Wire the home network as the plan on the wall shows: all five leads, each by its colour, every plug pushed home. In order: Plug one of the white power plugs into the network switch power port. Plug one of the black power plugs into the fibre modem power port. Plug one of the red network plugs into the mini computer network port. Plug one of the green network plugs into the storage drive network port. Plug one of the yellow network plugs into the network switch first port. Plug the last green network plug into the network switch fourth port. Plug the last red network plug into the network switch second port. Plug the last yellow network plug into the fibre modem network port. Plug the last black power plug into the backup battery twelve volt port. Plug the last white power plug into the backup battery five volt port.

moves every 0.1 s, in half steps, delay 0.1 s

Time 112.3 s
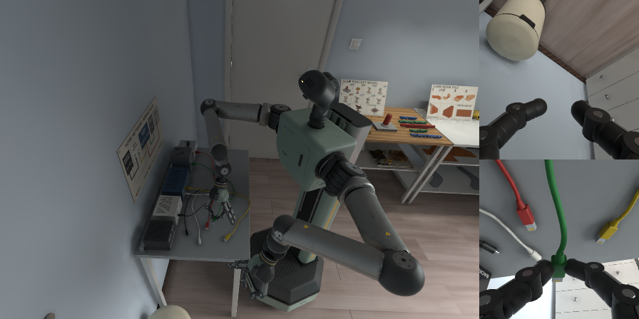C539 R485732429487589456597502476008t500487644i523587641m500512646r477587641e472644529 L519721342464590475561502421022t500520645i523398629m500481646r477398629e601636318

R485498582500538500500t500519491i500499500m500471484r500499500
R484500579500536500500t500517492i500496502m500474486r500496502
R484502579500536500500t500515493i500495502m500476488r500495502e521494551
R483502577500538500500i500495502r500495502
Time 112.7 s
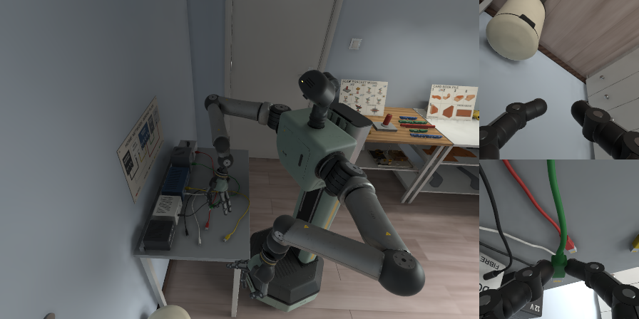C539 R480731447475589461586502450008t500486644i523586642m500512646r477586642e476644543 L519721342464590475561502421022t500520645i523398629m500481646r477398629e601636318

R478500574502538501500t500517492i500496502m500474486r500496502
R472500576502538501500t500515494i500495502m500476488r500495502
R469502574500536500500
R467502577500536500500t500516493
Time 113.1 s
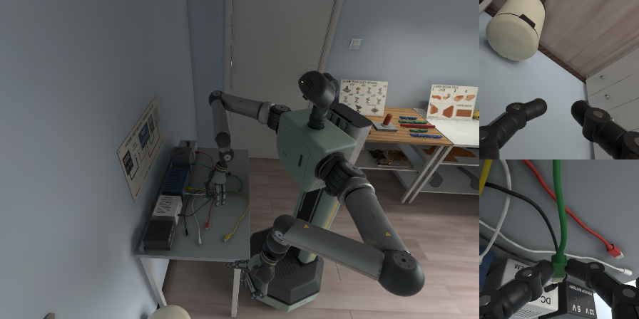C539 R474732463465589470569502427008t500486644i523580644m500512646r477580644e481643553 L519721342464590475561502421022t500520645i523398629m500481646r477398629e601636318

R470502581500538500500e526496545
R472502585500538500500e531492545
R475502588500536500500
R483508595500536500500
